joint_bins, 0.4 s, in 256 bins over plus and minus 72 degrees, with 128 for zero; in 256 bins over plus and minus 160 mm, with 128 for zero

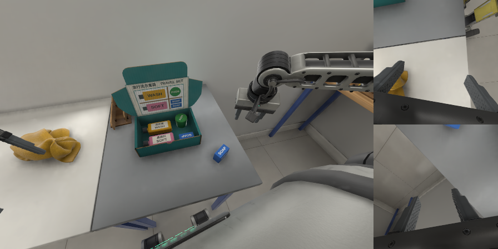R joints 106 84 -116 132 -109 83 -92, 332 -356 915, 14 -18 -97, 62 78 -5, 57. L joints 107 78 -103 125 -77 82 -73, 339 267 981, 0 -21 -98, -87 49 -10, 110. Torso joints 406. Base. Head -23 50. Camera 111 -30 1274, 59 -25 -77, -38 -92 0

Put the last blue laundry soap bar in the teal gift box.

124 114 130 124 146 128 101 160 128 128 128 128 128 128 128 255 128 128 128 128 128 128
